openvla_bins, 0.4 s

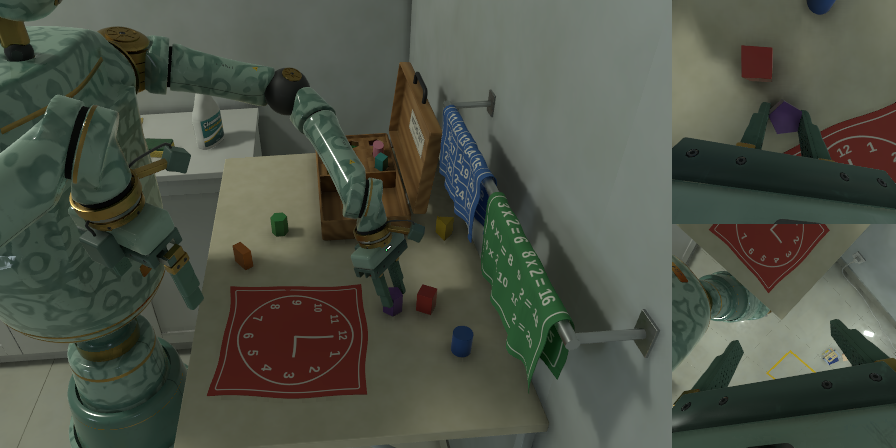R -217 68 678, 12 69 71, 86 29 -42, 110. L 110 135 1083, 30 87 40, -59 50 -63, 35. Base. Camera 805, -4 -80 -60

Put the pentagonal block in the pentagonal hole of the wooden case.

128 128 128 128 128 128 255 127 107 119 128 128 128 68 128 128 128
